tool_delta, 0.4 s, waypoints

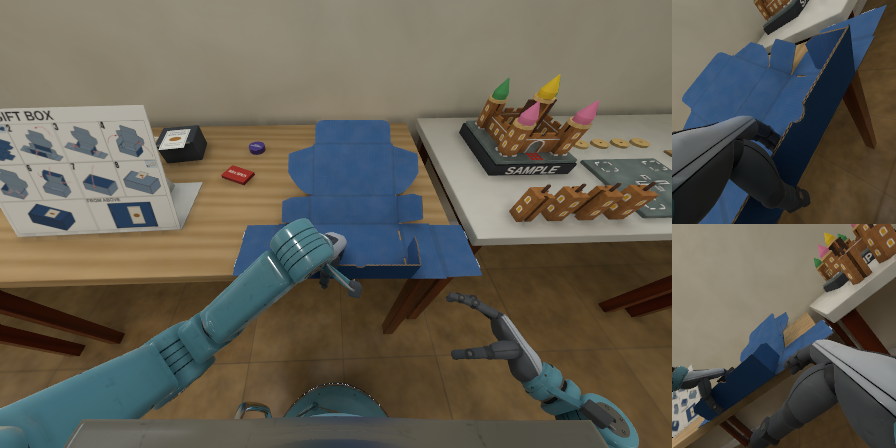R 238 477 127, -97 8 24, 24 0 97, 95, tips 15 -8 124, 21 101 125, 4 102 125. L -12 478 246, -8 99 -8, -34 -10 -93, 66, tips 16 -9 125, 20 -89 125, 4 -91 125. Base. Head 0 52. Camera 1300, 0 78 62, 100 0 0

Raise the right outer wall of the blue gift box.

R499501500500500500501t500500500i500500500m500500500 L497500517492498500517t499512499i501492500m500497500 B500500500
